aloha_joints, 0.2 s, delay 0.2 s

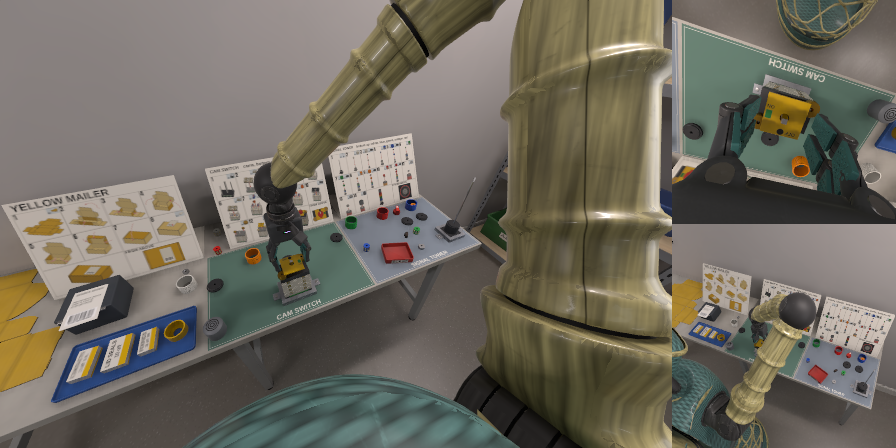R joints 146 17 35 127 -50 -43 62, 549 -57 161, 0 1 -100, -5 100 1, 68. Torso joints 541. Base. Camera 129 -30 637, 70 -27 -66, -36 -93 0
[2.546, 0.305, 0.610, 2.223, -0.872, -0.746, 1.077, 0.61, 0.541, 0.000, 0.000, 0.000]

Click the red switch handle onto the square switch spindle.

[2.588, 0.402, 0.583, 2.197, -0.858, -0.837, 1.020, 0.29, 0.540, 0.000, 0.000, 0.000]
